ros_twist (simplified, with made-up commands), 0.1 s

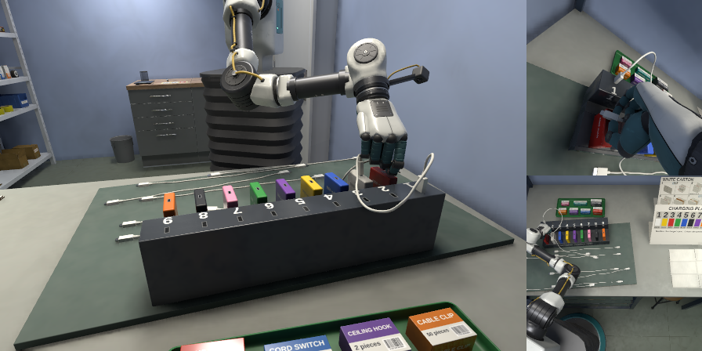R 434 -588 120, 3 -1 -100, 32 -95 2, 0, tips 17 35 106, 18 57 108, 7 43 64, -10 41 57, -22 41 52. Base. Camera 385 -1169 347, -29 87 -39, 95 31 -2

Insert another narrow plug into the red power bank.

twist: {linear: {x: 0.000, y: -0.002, z: 0.025}, angular: {x: 0.00, y: 0.00, z: 0.00}}
gripper: {position: 0.001}
thumb: {thumb_x: 0.000, thumb_y: 0.000, thumb_z: 0.000}
index: {index_x: 0.000, index_y: 0.000, index_z: 0.000}
middle: {middle_x: 0.000, middle_y: 0.000, middle_z: 0.000}
ring: {ring_x: 0.000, ring_y: 0.000, ring_z: 0.000}
little: {little_x: 0.000, little_y: 0.000, little_z: 0.000}
cmd_vel: {linear: {x: 0.000, y: 0.000}, angular: {z: 0.00}}
